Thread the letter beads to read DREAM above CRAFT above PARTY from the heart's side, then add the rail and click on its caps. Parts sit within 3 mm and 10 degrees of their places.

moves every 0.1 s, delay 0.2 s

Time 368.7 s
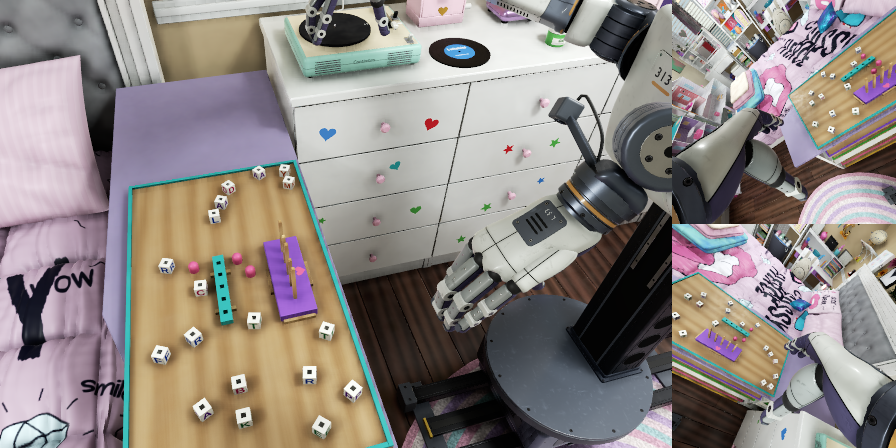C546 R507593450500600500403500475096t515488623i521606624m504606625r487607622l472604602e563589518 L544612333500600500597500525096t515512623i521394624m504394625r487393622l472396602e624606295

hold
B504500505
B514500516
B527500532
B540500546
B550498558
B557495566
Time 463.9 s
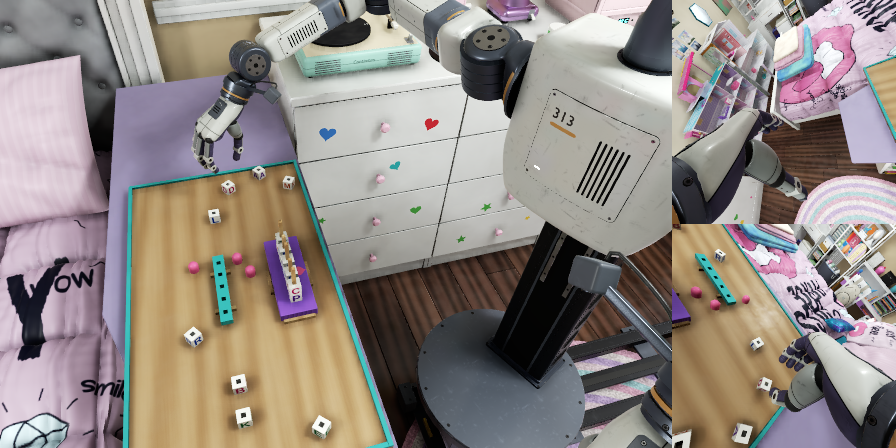C546 R440677467501600499427500432042t515518624i521575626m504575626r487576622l472578609e523600519 L544612276500600500577500563096t515512623i521394624m504394625r487393622l472396602e633606275

R501509500
R500503500
hold
hold
hold
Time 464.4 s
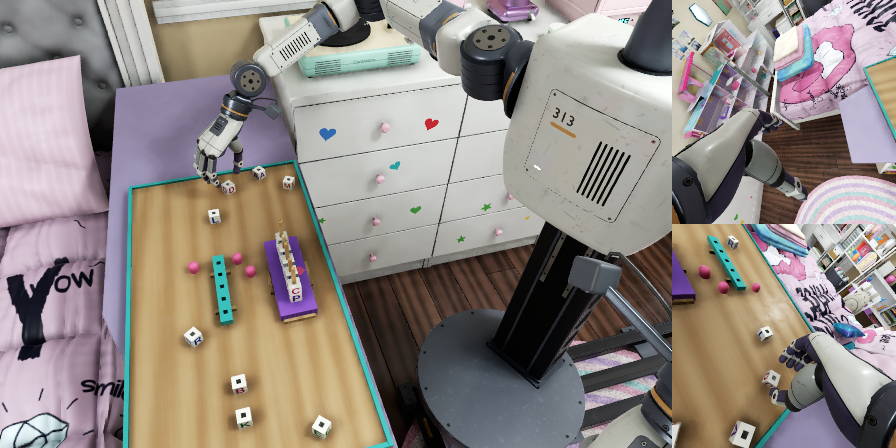C546 R439684467500600500430500428042t515518624i521575626m504575626r487576622l472578609e521601518 L544612276500600500577500563096t515512623i521394624m504394625r487393622l472396602e633606275

R501509500t500512500i500487500m500488500r500487500l500489500
R501518500500499500500
R501519500t500511500i500491499m500489499r500488499l500490500
R500514500t500503500i500495499l500494500
R500507500t500499500i500498500m500499500r500495500l500493500
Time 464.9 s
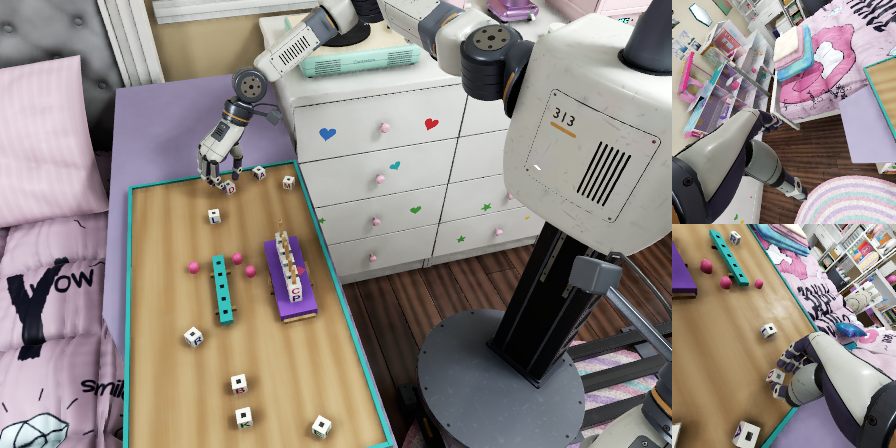C546 R440690467500600500431500428020t515529624i521564626m504564626r487564622l472567610e519602517 L544612276500600500577500563096t515512623i521394624m504394625r487393622l472396602e633606275

Rt501504498i500496499m501499499r500495500l500494500
Rt501511497i500495498m501498499
R500498500t502513496i500494498m500497498
R501487498t501511497m500497499
R504474494i499493498m500496499e511497508
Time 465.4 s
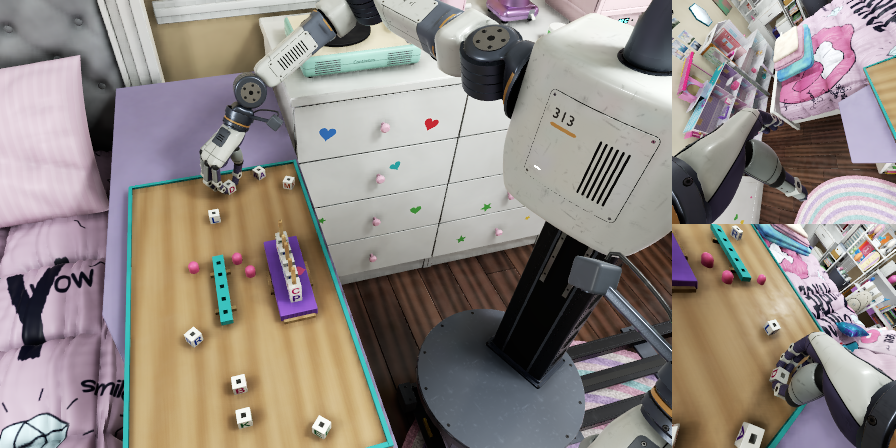C546 R440691467500600500431500428018t515530624i521563625m504563625r487557621l472560610e519602517 L544612276500600500577500563096t515512623i521394624m504394625r487393622l472396602e633606275

R509464483500502500500e513496508
R515462472499504500500
R521469461499506500500
R525477455500508500500
R527484450500510500500
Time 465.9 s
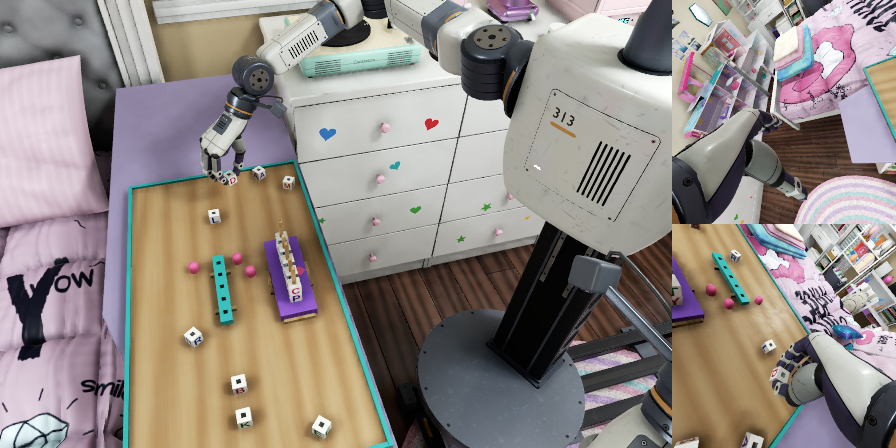C546 R445676457500600500427499431018t515530624i521563625m504563625r487557621l472560610e524600520 L544612276500600500577500563096t515512623i521394624m504394625r487393622l472396602e633606275

R527486450500511500500
R527486450499511500500
R526486451499510500500
R526486449499510500500
R527486450500510500500
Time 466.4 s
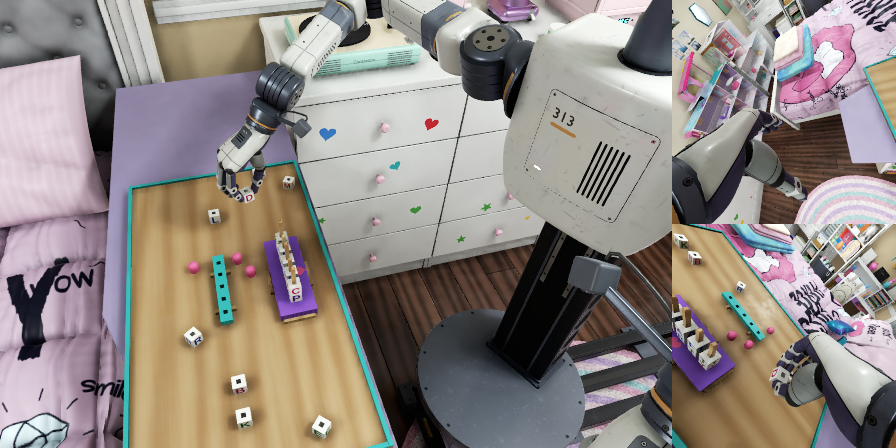C546 R459668433499600500417499445018t515530624i521563625m504563625r487557621l472560610e519601517 L544612276500600500577500563096t515512623i521394624m504394625r487393622l472396602e633606275

R527486449500510500500
R527486450500510500500
R527487450500510500500e459513456
R527487450500510500500
R526491452500510500500
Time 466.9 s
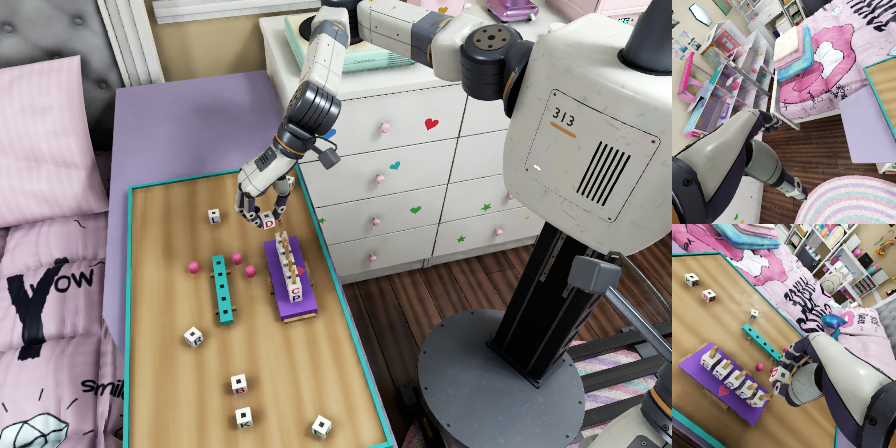C546 R472661408499600499408499460018t515530624i521563625m504563625r487557621l472560610e502607501 L544612276500600500577500563096t515512623i521394624m504394625r487393622l472396602e633606275

R525497455500509500500
R518506467500507500500
R511512481500505500500
R504512493500503500500
R501508498
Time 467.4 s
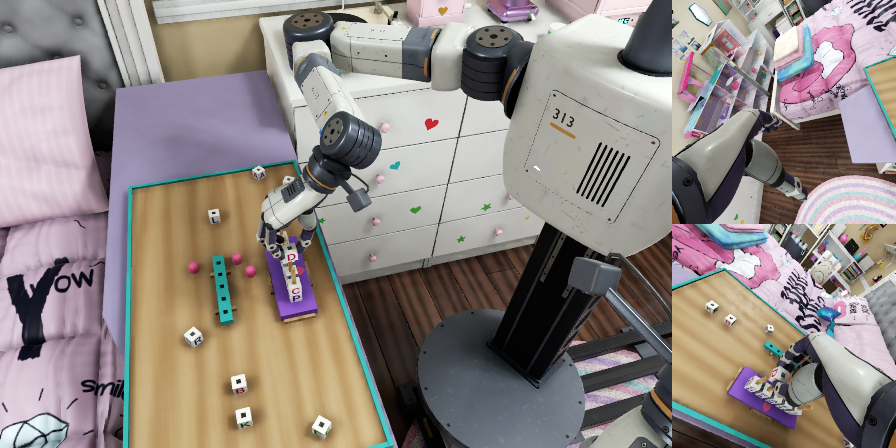C546 R482661389498600499404498473018t515530624i521563625m504563625r487557621l472560610e488613478 L544613276500600500577500564096t515512623i521394624m504394625r487393622l472396602e633606275

R500504500
hold
hold
hold
R500502500501500501500
R500504500
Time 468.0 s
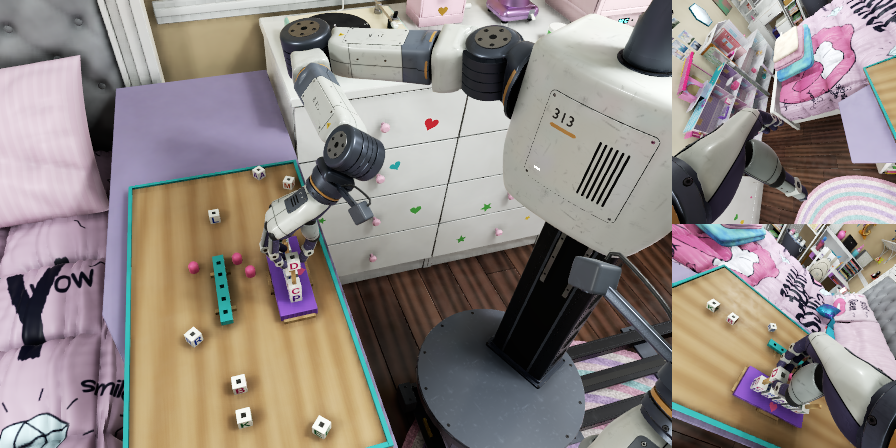C546 R483663388498600499404498474018t515530624i521563625m504563625r487557621l472560610e488614477 L544612276500600500577500563096t515512623i521394624m504394625r487393622l472396602e633606275

R500506500501500501500
R500506500
R500508500
R500511500
R500517500
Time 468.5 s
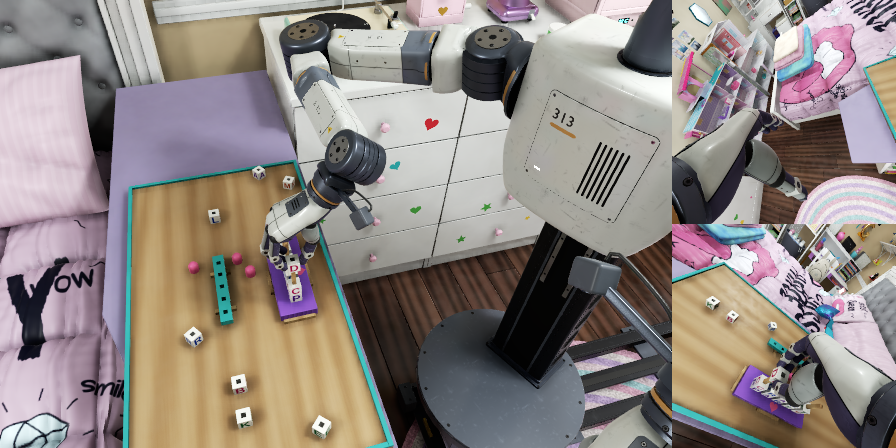C546 R483666388497600501404497474018t515530624i521563625m504563625r487557621l472560610e488615476 L544612276500600500577500563096t515512623i521394624m504394625r487393622l472396602e633606275

R500521500
R500520500e500503500
R500515500e500502499
R500508500
hold
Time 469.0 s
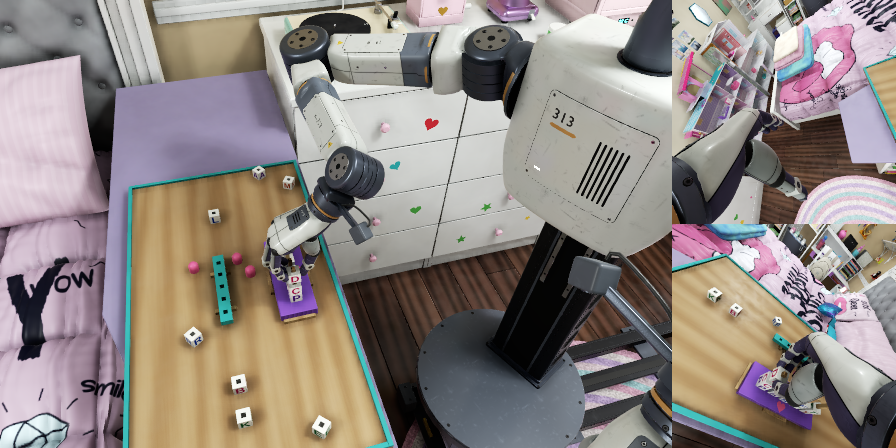C546 R482674388497600501404497474018t515530624i521563625m504563625r487557621l472560610e488618476 L544612276500600500577500563096t515512623i521394624m504394625r487393622l472396602e633606275

hold
hold
R500500500t500505499i500496499m500498499
R500501500t499500500i500499500m500499500
Rt500498500i500502500m500502500r500502500l500502500
R500498500t500496500i500504500m500505500r500505500l500505500
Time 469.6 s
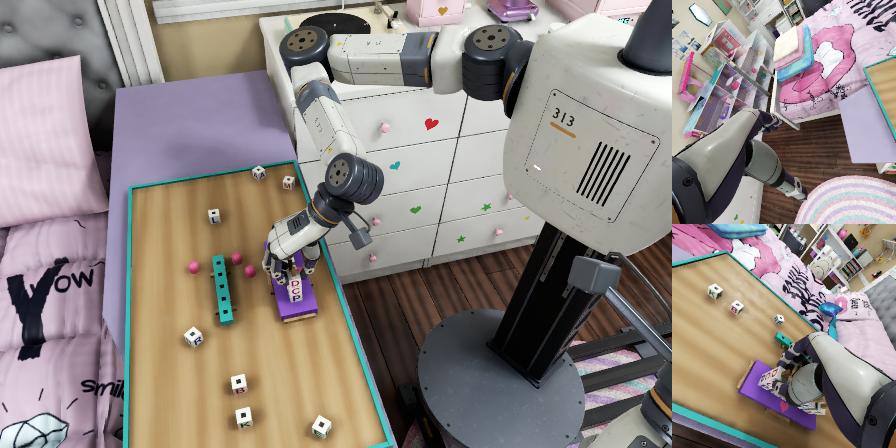C546 R483676388497600500404497474018t515530624i521563625m504563625r487557621l472560610e488618476 L544612276500600500577500563096t515512623i521394624m504394625r487393622l472396602e633606275

R500485500t500490500i500512500m500512500r500517500l500514500
R498471499500499500500
R489462495500494500500r500512500l501510500
R478463490500489499500i500502500m500502500l501507499
R465481484500486499500
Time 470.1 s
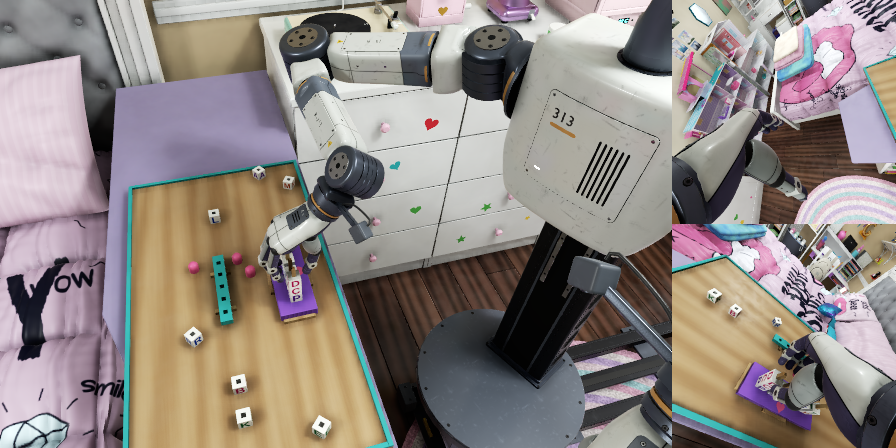C546 R482669388497600500404497473039t514520624i521574625m504575625r487573622l472573610e488615476 L544612276500600500577500563096t515512623i521394624m504394625r487393622l472396602e633606275

R456502479500484499500
R451517477500483499500e497500491
R450523477500483499500
R451525477500483500500
R452526478499483500500
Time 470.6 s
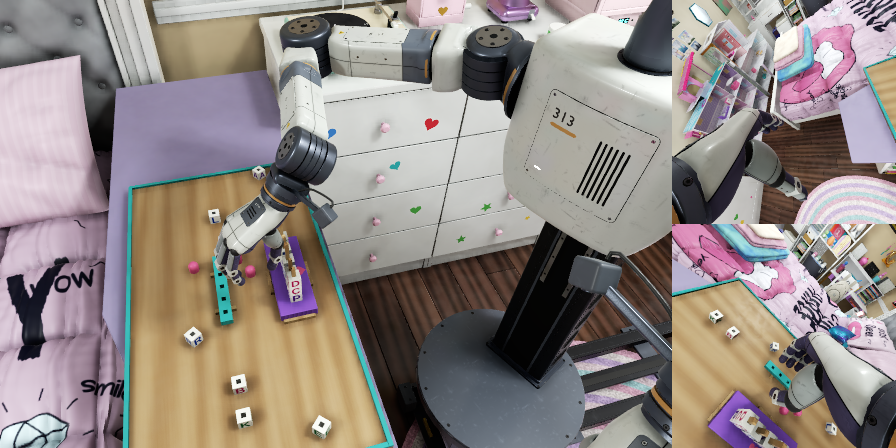C546 R463665379499600501414499449042t514518624i521575625m504576625r487576622l473578609e487613474 L544612276500600500577500564096t515512623i521394624m504394625r487393622l472396602e633606275

R455529479499484500500
R461531482499485500500
R474529488500488500500
R486525494500492500500
R495516497499496500500
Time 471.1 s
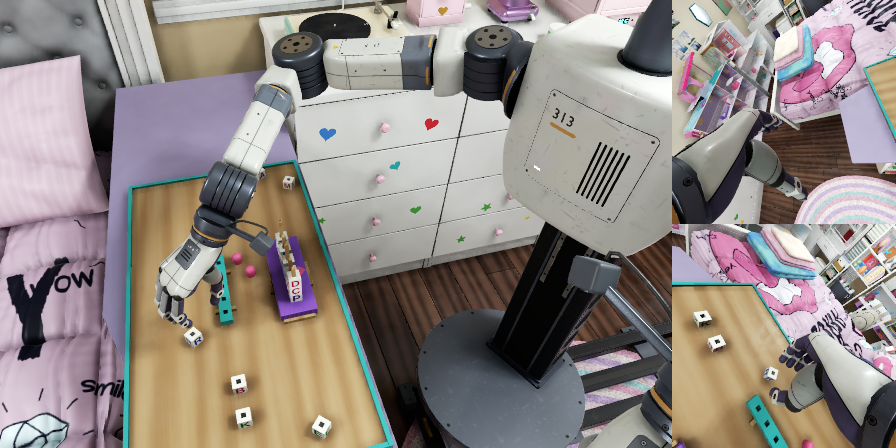C546 R441678369500600500431500427042t514518624i521575625m504576625r487576622l473578609e485618463 L544612276500600500577500564096t515512623i521394624m504394625r487393622l472396602e633606275

R499510499
R500504500
hold
hold
R500510500t501506501i500494500m500494500r500494500l500493500
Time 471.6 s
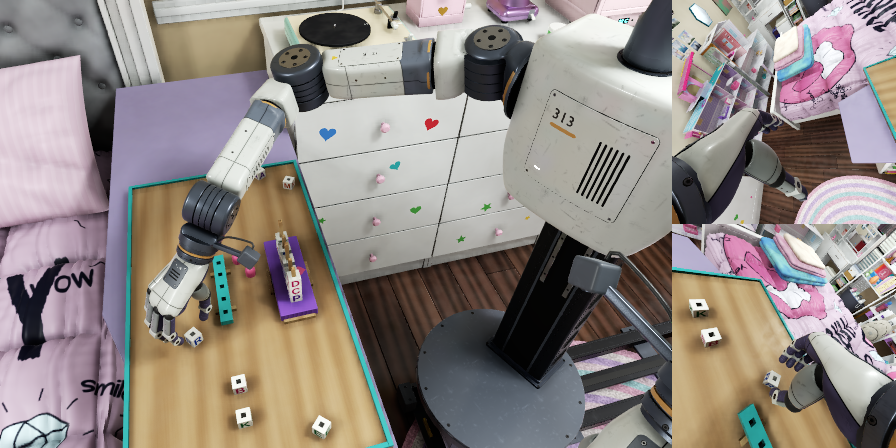C546 R439684368500600500435500424042t514518624i521575625m504576625r487576622l473578609e485620462 L544612276500600500577500563096t515512623i521394624m504394625r487393622l472396602e633606275

R501518501501499500500t501512501i500488500m500488500r500488500l500487500
R501519501t500512500i500488500m500488500r500488500l500487500e500503496
R500513500t500502499i500498499m500499499r500494500l500494500
R499506500t500506498i500496499m500498499r500497500l500497500
Rt501511497i500494498m500497499r500496500l500496500
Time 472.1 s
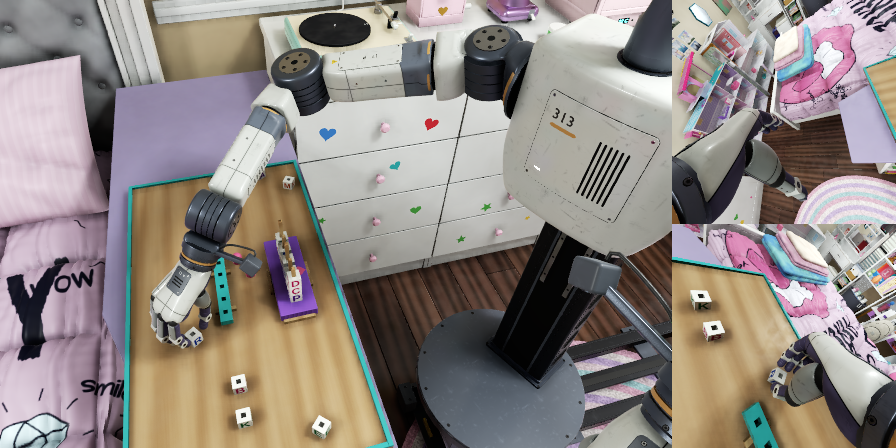C546 R439690368500600500436501423020t515529625i521564626m504564626r487564622l473566609e485622461 L544612276500600500577500563096t515512623i521394624m504394625r487393622l472396602e633606275

Rt501513497i500493499m500495499r500498500l500499500
R501498500r500497500l500497500
R504487503500502501500i499494498
R510476507499504501500i499493498m500496499
R525474517499510500500r500499500
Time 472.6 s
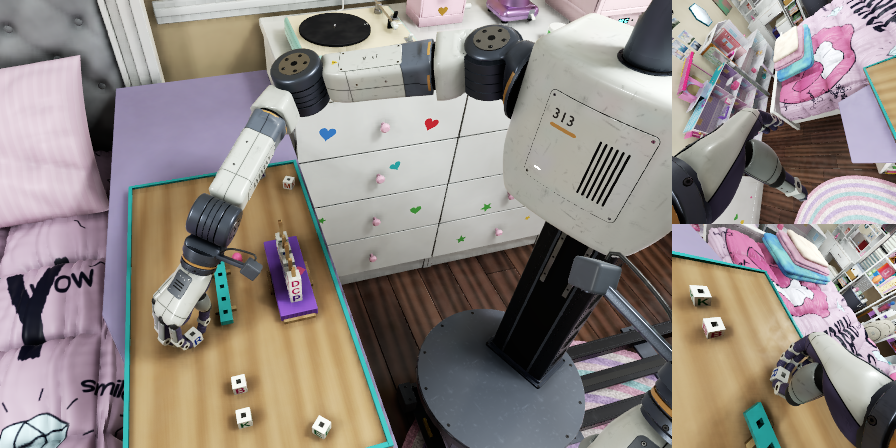C546 R439691368500600500436501423018t515531624i521564625m504565625r487560622l472562609e485621462 L544612276500600500577500563096t515512623i521394624m504394625r487393622l472396602e633606275

R540481526500515500500
R547484532500518500500
R549482532500520500500
R547476531500520500500
R545472529500519500500e507488520
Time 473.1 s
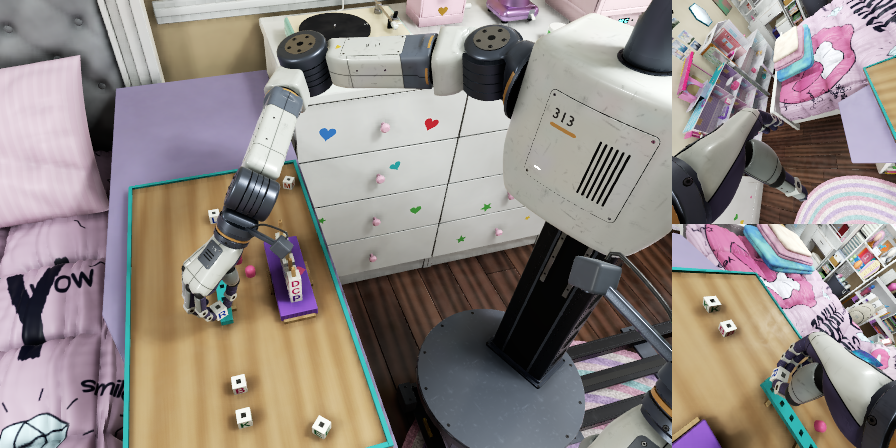C546 R455680379499600499421499439018t515531624i521564625m504564625r487559622l472561609e489618477 L544612276500600500577500563096t515512623i521394624m504394625r487393622l472396602e633606275

R542470528500519500500
R540472526501518500500
R532481521501514500500
R523491515501510499500
R512499508
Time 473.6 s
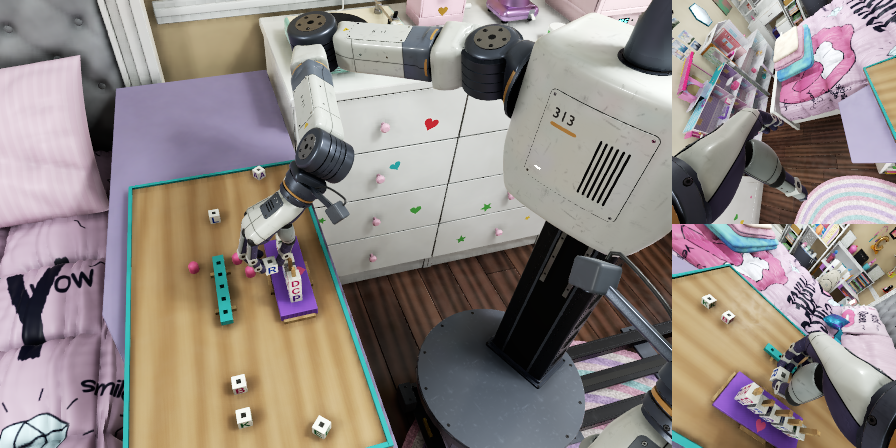C546 R476666393497600499405497468018t515531624i521564625m504564625r487559622l472561609e491613485 L544612276500600500577500563096t515512623i521394624m504394625r487393622l472396602e633606275

R504503503
hold
R500502500
hold
hold
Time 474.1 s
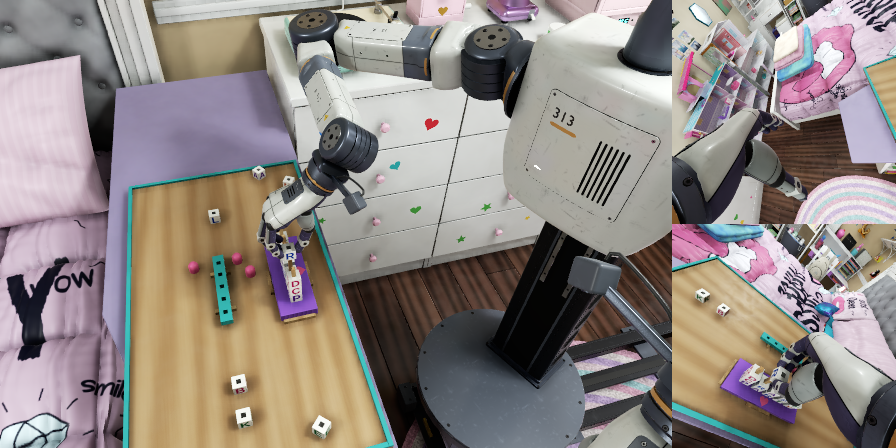C546 R481666396498600500404498474018t515531624i521564625m504564625r487559622l472561609e492614485 L544612276500600500577500564096t515512623i521394624m504394625r487393622l472396602e633606275

R500502500
R500504500501501500500
R500506500
R500506499
R500507500
R500509500
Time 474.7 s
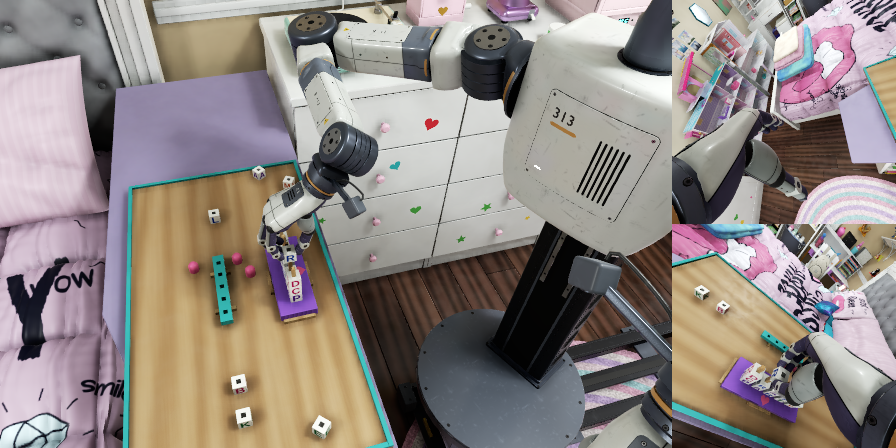C546 R481668396498600501403498474018t515531624i521564625m504564625r487559622l472561609e491615484 L544612276500600500577500563096t515512623i521394624m504394625r487393622l472396602e633606275

R500513500t499510497m501496498
R500515500
R500515500
R500511501
R500507501
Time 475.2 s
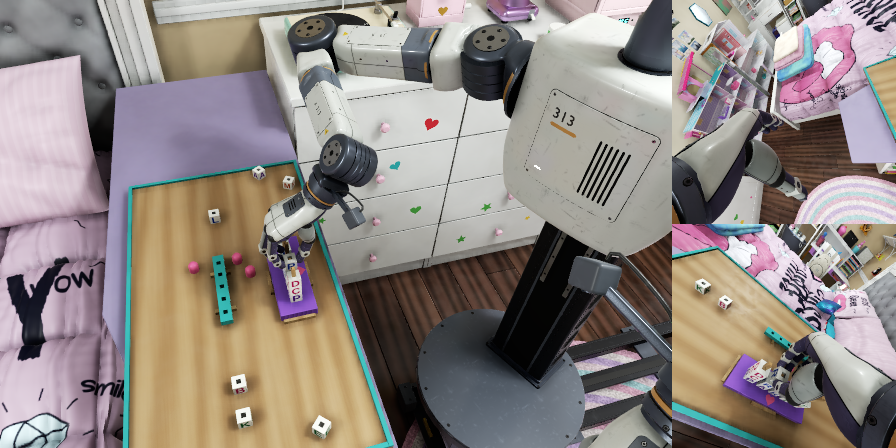C546 R481674395498600500403498474018t515531624i521564625m504564625r487559622l472561609e492617484 L544612276500600500577500563096t515512623i521394624m504394625r487393622l472396602e633606275

hold
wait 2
R500501500t500505499i500496499m500498499
Rt500501500i500499500m500499500
Rt500498500i500502500m500502500r500502500l500502500
R500498499t500496500i500504500m500504500r500505500l500505500
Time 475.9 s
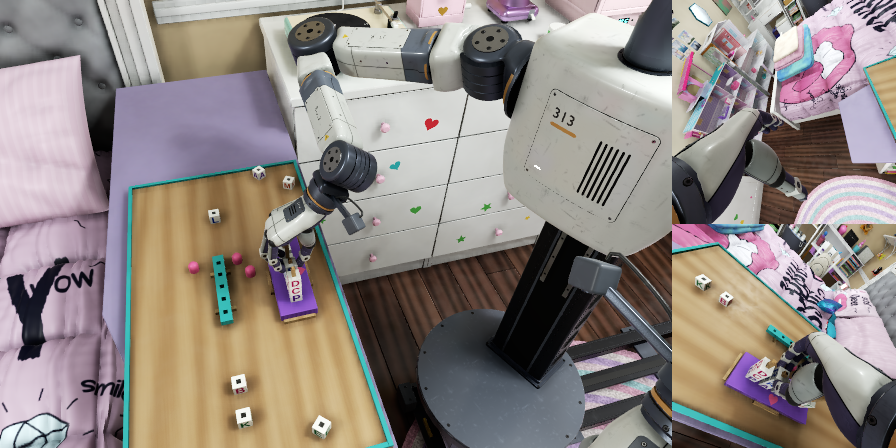C546 R481676396498600500403498474018t514531624i521564625m504565625r487559622l472561609e492618484 L544612276500600500577500563096t515512623i521394624m504394625r487393622l472396602e633606275

R502490491500499500500t500489500i500511500m500510500r500511500l499514500
R505481479499497500500t500489500r500515500l499514500e491496483
R509481462500491499500r500510500l500511500e486497468
R511486449500486499500r500506500e485501457
R513491441500483500500t501499500e486505450
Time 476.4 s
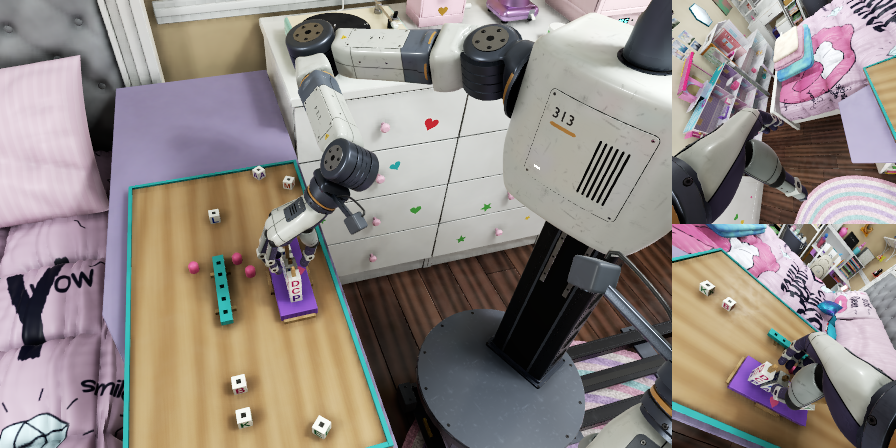C546 R482671390498600500404498472039t514520624i521574625m504574625r487572622l472575609e489617477 L544612276500600500577500563096t515512623i521394624m504394625r487393622l472396602e633606275

R514494440500482500500e489504448
R514494440500482500500e492503448
R514494440500482500500e495502449
R514494439499482500500e498501450
R514496440499483499500e500499453
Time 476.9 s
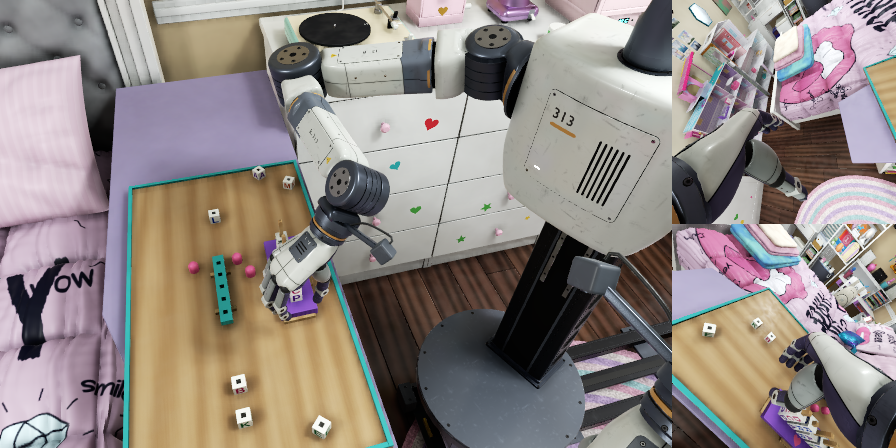C546 R489667361499600501416499445042t515518624i521575625m504575625r487575622l472578609e483618452 L544612276500600500577500563096t515512623i521394624m504394625r487393622l472396602e633606275

R513502441499483499500
R512511446500483500500
R509529459500483500500
R506542474499484500500
R502542489499487500500
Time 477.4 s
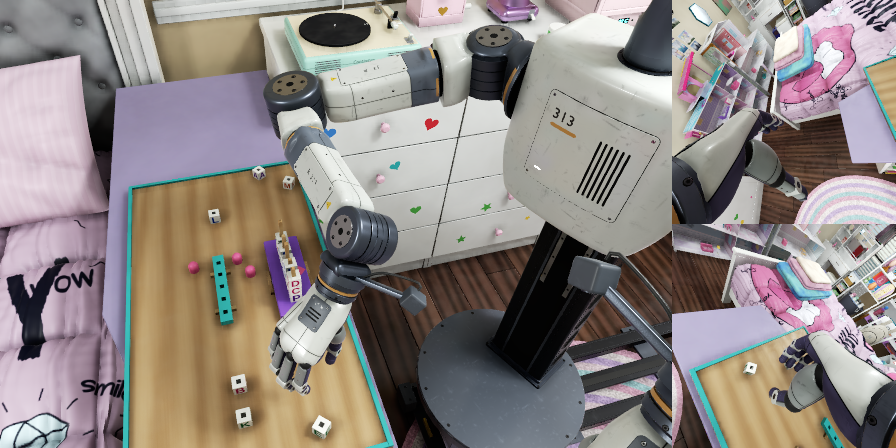C546 R495668333500600501437500423042t515518624i521575625m504575625r487575622l472578609e485621430 L544612276500600500577500564096t515512623i521394624m504394625r487393622l472396602e633606275

R501532497499491500500e503513502
R500520501e501506503
R499510501
R499504501
hold
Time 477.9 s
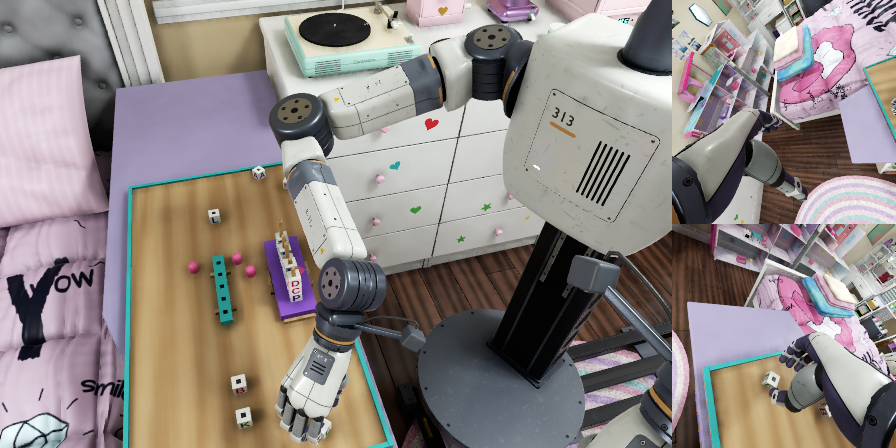C546 R496684328500600500450500413042t515518624i521575625m504575625r487575622l472578609e487626429 L544612276500600500577500563096t515512623i521394624m504394625r487393622l472396602e633606275

hold
hold
R500509501t500506500i500494500m500494500r500494500l500493500
R500518502t500512500i500488500m500488500r500488500l500487500
R500520502i500488500m500488500r500488500l500488500
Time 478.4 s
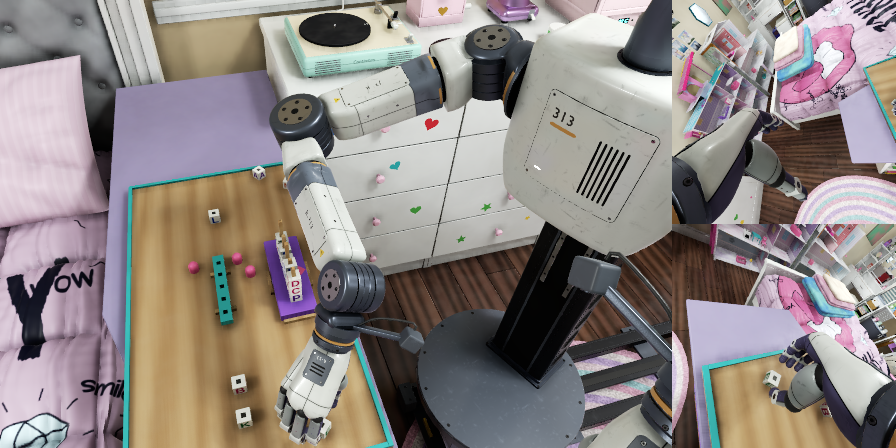C546 R496685328500600500450500413042t515518624i521575625m504575625r487575622l472577609e487627430 L544612276500600500577500563096t515512623i521394624m504394625r487393622l472396602e633606275

R500513500t500509500i500495500m500495500r500494500l501495500
R500506499t500502500i500496500m500496500r500497500l501497500
R500502500t500499500i500498500m500499500r500495500l500495500
Rt500504499i500495499m500497499
R500498501t501510497i500494498
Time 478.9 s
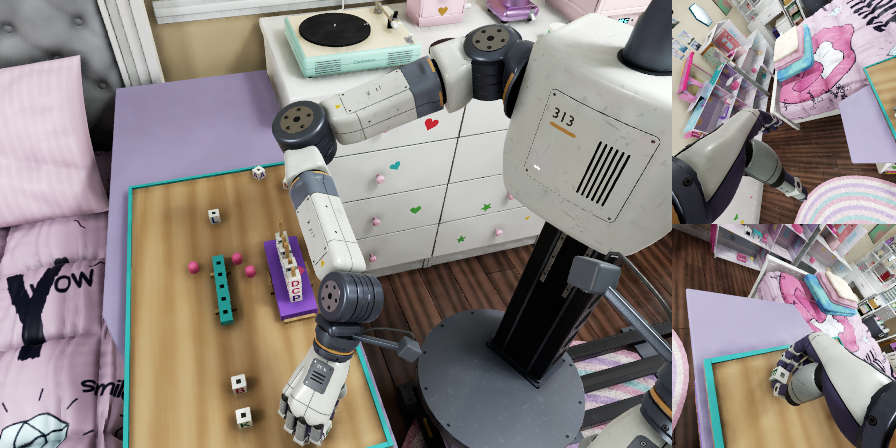C546 R496691328500600500450500413020t515529624i521564626m504563626r487563622l473564609e488630430 L544612276500600500577500564096t515512623i521394624m504394625r487393622l472396602e633606275

R499487502t501512497
R498474505t501513497i500493498m500496499r500498500l500498500
R496464517500502500500t501511497m500495499e491479516
R494462530500506500500i500492498
R490467542500511500500m500495498
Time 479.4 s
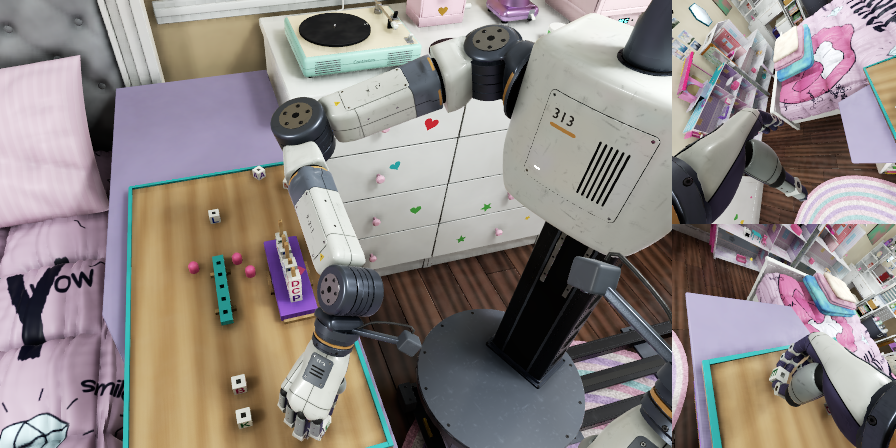C546 R496685330500600500450500413018t515530624i521563625m504563626r487558622l472559609e486626433 L544612276500600500577500563096t515512623i521394624m504394625r487393622l472396602e633606275

R488475549500514500500
R487481553500516500500
R487484554500517500500
R488485554500517500500e502487545
R487485555501517500500
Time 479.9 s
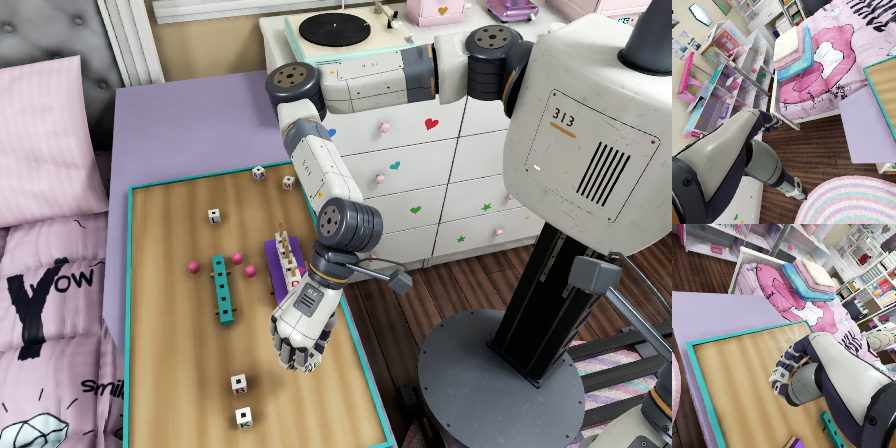C546 R490671352499600499433499426017t515530624i521562626m504562625r487557622l472558609e484620454 L544612276500600500577500563096t515512623i521394624m504394625r487393622l472396602e633606275

R487484554501517500500
R487485555501517500500
R487485555500517500500
R488486554500517500500
R488489553500517500500
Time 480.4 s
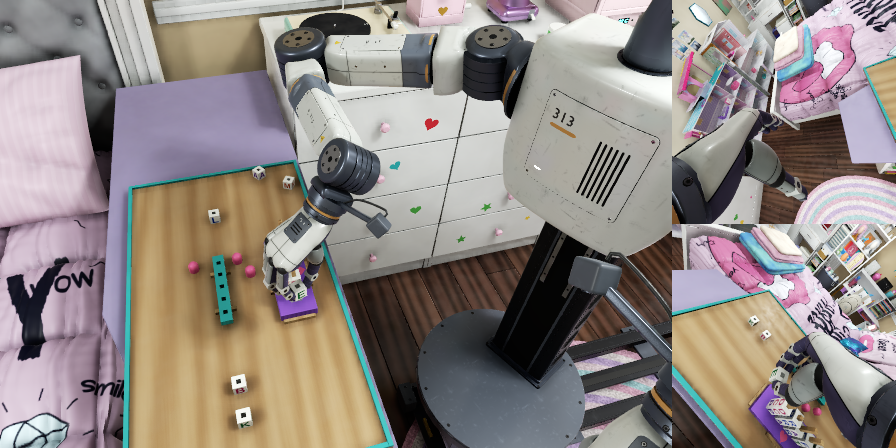C546 R484663379498600499414498449017t515530624i521562626m504562625r487557622l472558609e488614477 L544612276500600500577500563096t515512623i521394624m504394625r487393622l472396602e633606275

R489495548501515500500
R491504535501512500500
R495511520500508500500
R498512508500504500500
R499508502
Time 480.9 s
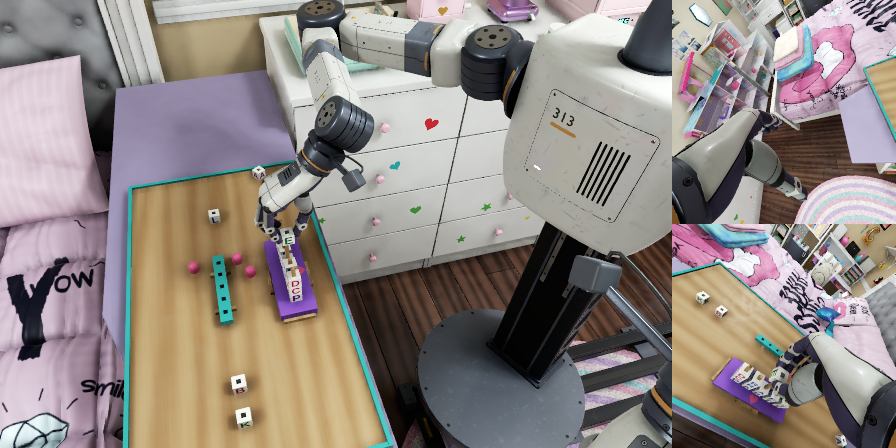C546 R479660402498600499404498472017t515530624i521562626m504562625r487557622l472558609e496611493 L544612276500600500577500563096t515512623i521394624m504394625r487393622l472396602e633606275

R500504500
hold
hold
hold
R499502500501500499500
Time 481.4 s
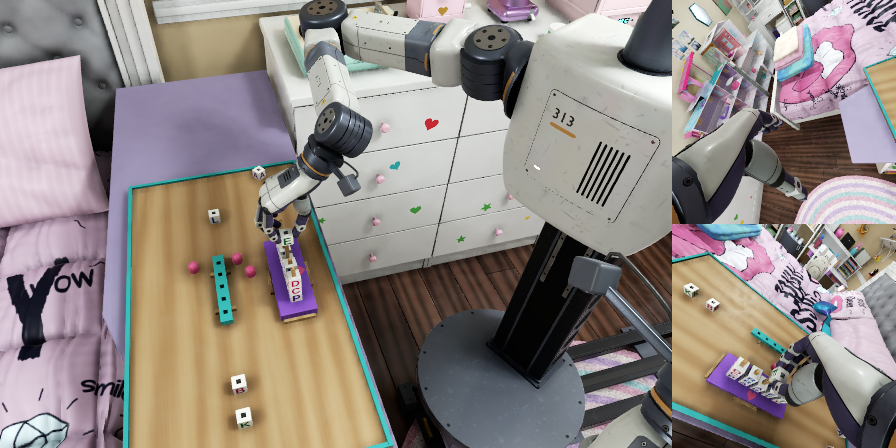C546 R479663403498600499404498474017t515530624i521562626m504562625r487557622l472558609e496611493 L544612276500600500577500564096t515512623i521394624m504394625r487393622l472396602e633606275

R499503500
R499505500
R500506500
R500508500
R500511500
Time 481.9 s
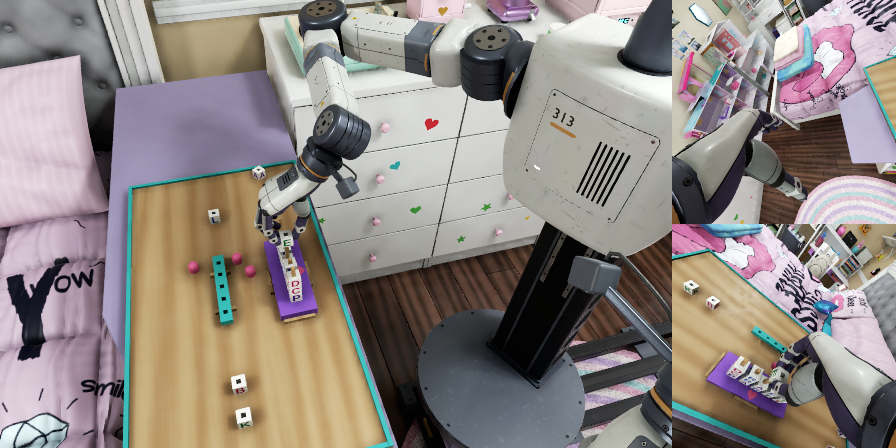C546 R479665403499600500404499474017t515530624i521562626m504562625r487557622l472558609e496612493 L544612276500600500577500563096t515512623i521394624m504394625r487393622l472396602e633606275

R500517500e499500499
R500521500e499502499
R500519500
R500515501
R500508501
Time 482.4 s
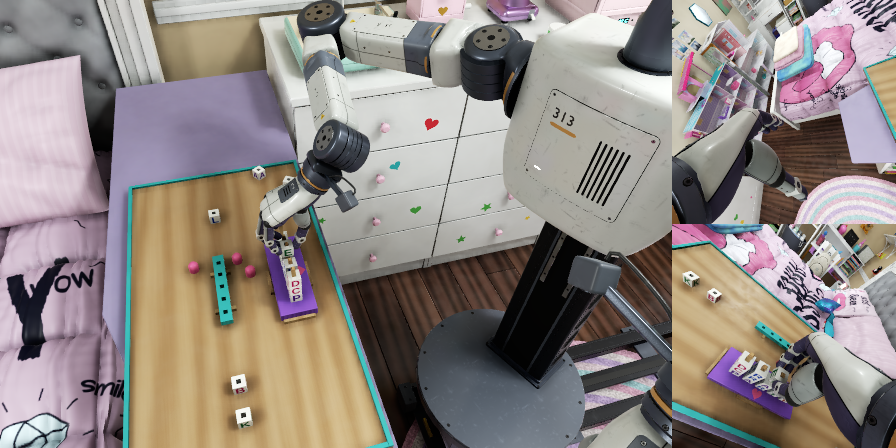C546 R479673403499600500404499474017t515530624i521562626m504562625r487557622l472558609e496613492 L544612276500600500577500563096t515512623i521394624m504394625r487393622l472396602e633606275

R500503500
hold
hold
hold
R500501500t501506499i499496499m500498499
Rt500501500i500499500m500499500
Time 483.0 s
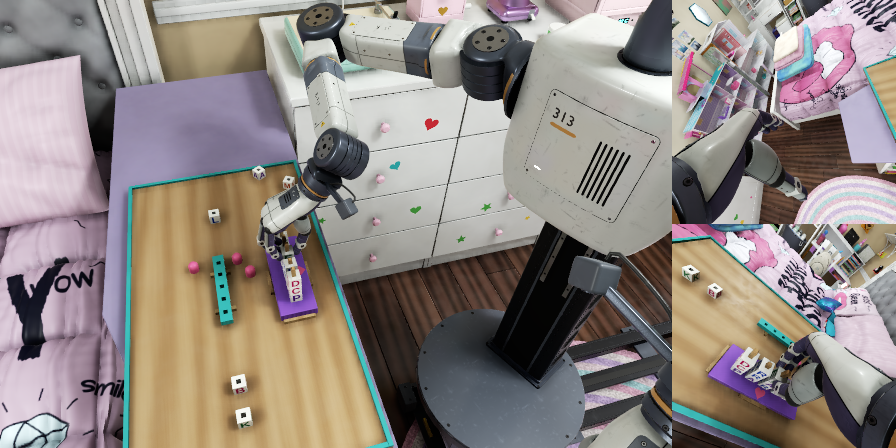C546 R478675403499600500404499474017t515530624i521562626m504562625r487557622l472558609e496614492 L544612276500600500577500563096t515512623i521394624m504394625r487393622l472396602e633606275

Rt500498500i500502500m500502500r500502500l500502500
R500497500t500496500i500504500m500505500r500505500l500505500
R500485500t500490500i500512500m500512500r500516500l498514500
R499470503500499500500t500490500i500512500m500511500l500514501
R496460514500496500500t500493500i500508500l501513500
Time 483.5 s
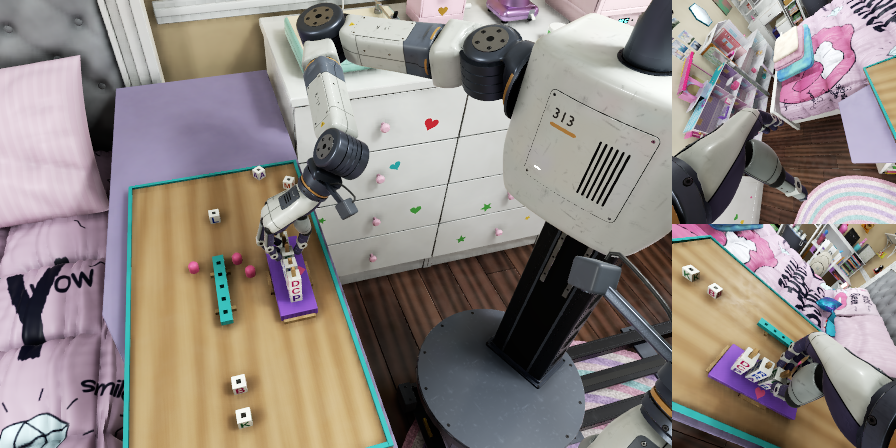C546 R479674403499600500404499474028t515525624i521568626m504568626r487563622l472564609e496613492 L544612276500600500577500563096t515512623i521394624m504394625r487393622l472396602e633606275

R492461527500492500500t500498500r500506500
R488478542500490500500
R485499552500489500500
R483513557500489499500
R483517557500489499500
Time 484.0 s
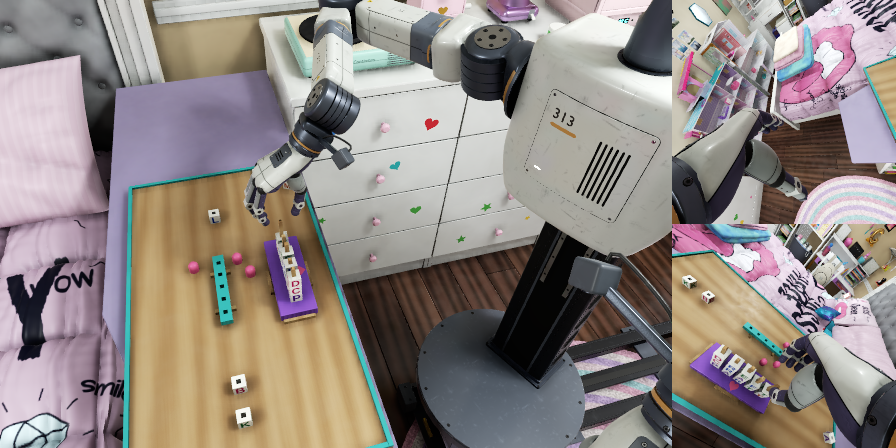C546 R474661418499600500408499461042t515518624i521576626m504575626r487576622l472577609e510604510 L544612276500600500577500563096t515512623i521394624m504394625r487393622l472396602e633606275

R484518557500489500500e548482530
R484518556500488500500e541485522
R484518556500488500500
R483519557500489500500
R483518556500489500500
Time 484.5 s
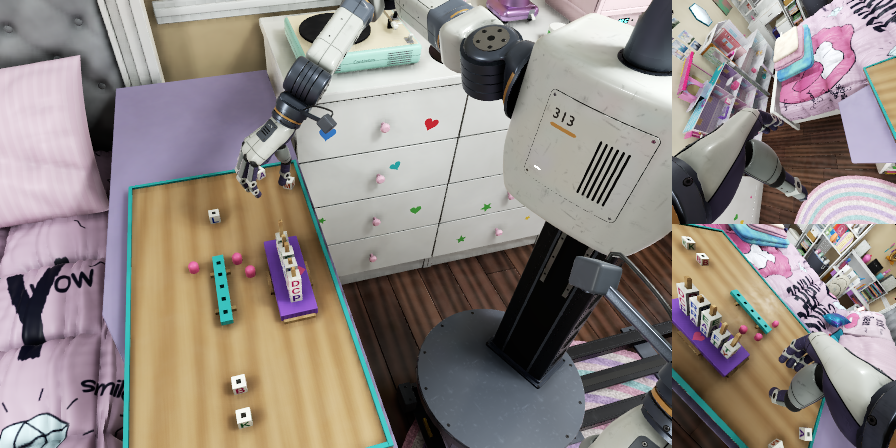C546 R466670446500600500417500444042t515518624i521576626m504576626r487576622l472577609e532595524 L544612276500600500577500563096t515512623i521394624m504394625r487393622l472396602e633606275

R483518555500489500500e512494504
R484518553500489500500e510508505
R485518550500490500500e507518505
R488518539500491500500
R493516526500493500500
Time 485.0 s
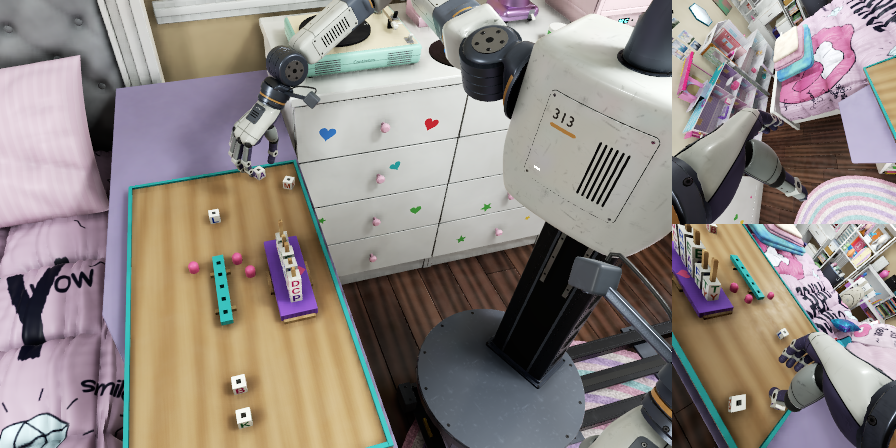C546 R458679474500600500428500430042t515518624i521576626m504576626r487576622l472577609e538595526 L544612276500600500577500563096t515512623i521394624m504394625r487393622l472396602e633606275

R497512512
R499508505
hold
R500501500
hold
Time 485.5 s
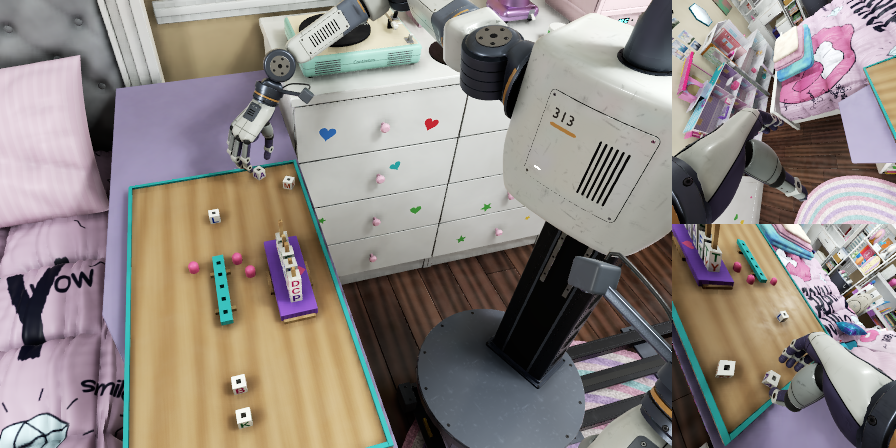C546 R456684481500600500433500426042t515518624i521576626m504576626r487576622l472577609e538599526 L544612276500600500577500563096t515512623i521394624m504394625r487393622l472396602e633606275

hold
R500509500t500512500i500488500m500489500r500489500l500490500
R501518500t500513500i500487500m500488500r500487500l500489500
R500519501t500512500i500490500m500488500r501488500l500489500
R500514500t500504499i500496499m500498499
Rt501508498i500495498m500499499r500495500l500494500
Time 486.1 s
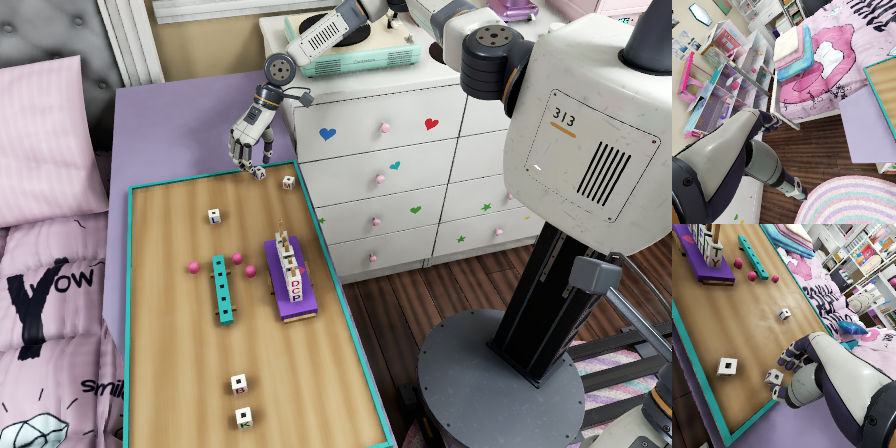C546 R456689481500600500433500426021t515529624i521565626m504565626r487565622l472568609e536600526 L544612276500600500577500564096t515512623i521394624m504394625r487393622l472396602e633606275

R501503500t501513496i499492497m500498498
Rt501512497i499493498
R500498499m500497499
R502489492500501500500
R505478484500502500500
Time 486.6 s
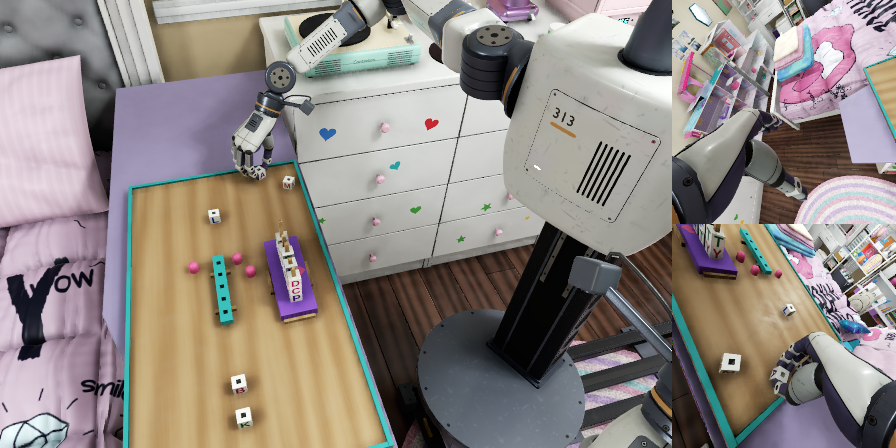C546 R456691481500600500433500426018t515531624i521563625m504564625r487559622l472561609e535601526 L544612276500600500577500563096t515512623i521394624m504394625r487393622l472396602e633606275

R509474471500506500500
R512474460500509501500
R514477453500510501500e495477495
R514480453499510500500e494492496
R514481451499511500500e493506498
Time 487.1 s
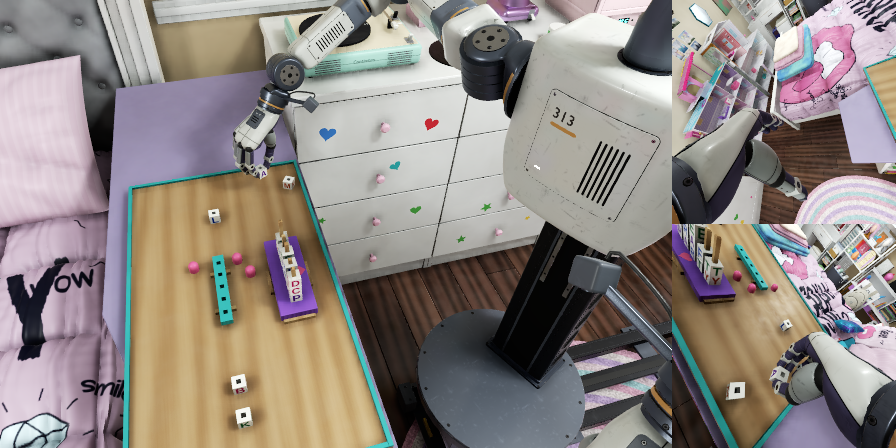C546 R460681468499600501427500432018t515531624i521564625m504565625r487559622l472561609e535591525 L544612276500600500577500564096t515512623i521394624m504394625r487393622l472396602e633606275

R514479449499512500500e489513497
R515478447499513500500e483516495
R516478446500514500500
R515477445500513501500
R515478445500513501500
